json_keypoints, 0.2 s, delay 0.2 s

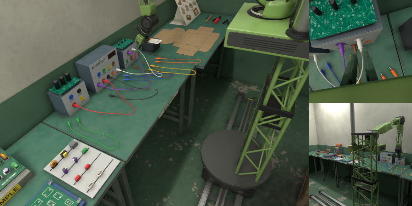R 829 -95 117, 50 0 -87, 0 -100 0, 19. Base. Camera 40 1041 790, 39 -65 -65, -88 -47 -5
{"arm": {"points": [769.7, -94.6, 221.5, 829.2, -75.6, 117.2, 829.2, -114.4, 117.3]}, "base": [0.0, 0.0, 0.000]}

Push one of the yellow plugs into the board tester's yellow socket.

{"arm": {"points": [681.0, -82.5, 193.1, 740.4, -62.0, 88.7, 740.4, -103.7, 88.9]}, "base": [0.0, 0.2, 0.000]}
